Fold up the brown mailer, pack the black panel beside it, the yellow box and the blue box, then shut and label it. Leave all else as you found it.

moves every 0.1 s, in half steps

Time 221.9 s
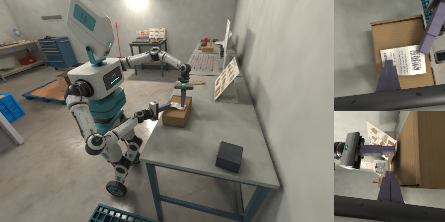C535 R495653484573512567491599492000e404637376 L517657482490594467404500529000e471579556

hold
hold
hold
hold
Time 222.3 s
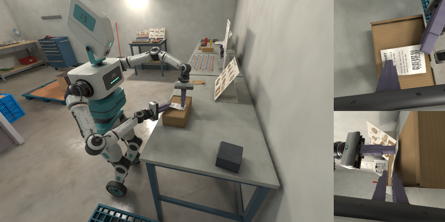C535 R495652484573512568491599492013e404637376 L517657482490594467404500529000e471580556

R500502500
R495500502
R487498505 L499510502
R477498508
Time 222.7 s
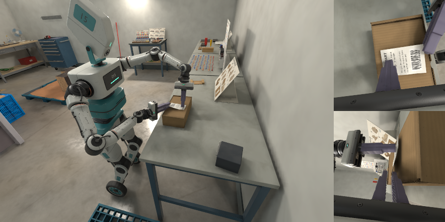C535 R493652485573512568491599492013e404637376 L517657482490594467404500529000e471579556

R479498504
R480498506
R480498506
R464484487 L499496502
